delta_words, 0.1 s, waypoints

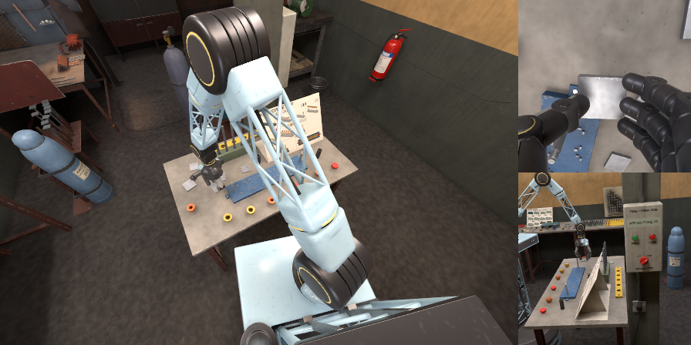R -218 833 522, 0 100 0, -61 0 79, 35, tips 0 -30 176, 30 28 178, 0 28 178, -30 28 178. Camera 929, 0 82 58, 100 0 0

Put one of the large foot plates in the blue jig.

R right 60 up 30 away 60 cw 5 close 15t500511496i500494498m500494499r500494498
